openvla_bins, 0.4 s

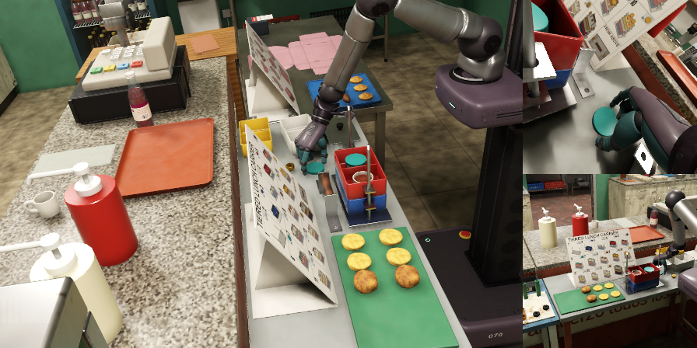R 166 -26 1519, 15 83 54, -77 44 -46, 46, tips 15 5 124, 15 87 125, 6 44 74, -10 40 66, -22 39 59. Base. Camera 872, -13 -82 -56

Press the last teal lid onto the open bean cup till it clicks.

128 128 128 128 128 128 94 128 131 128 128 123 128 128 128 128 128 128 128 128 128 128 128 128 128
